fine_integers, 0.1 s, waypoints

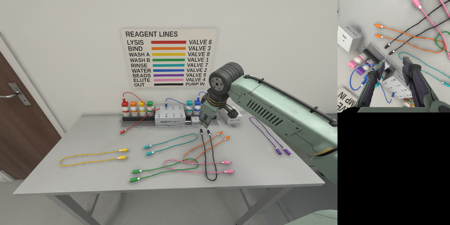R 700 -121 1011, 40 -2 -92, -72 61 -33, 45. Base. Head 6 36. Camera 243 9 1364, 81 8 -58, 10 -100 0
70013,-12105,101146,-12131,24877,-2755,4486,0,0,0,995,6207

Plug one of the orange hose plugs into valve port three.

72056,-17017,99931,-3368,28361,-1304,4488,0,0,0,989,6227
